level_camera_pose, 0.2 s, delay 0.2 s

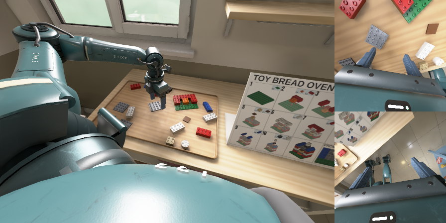R 438 165 33, 0 100 0, 77 0 -64, 110. L -45 403 430, 1 100 0, 62 -1 -78, 76. Base. Head 40 48. Camera 494, 0 74 67, 100 0 0
R609541258500600500577500436110 L489601358501600500562499422076 B500500500 E500500

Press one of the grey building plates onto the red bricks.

L463602345500600499582499443076
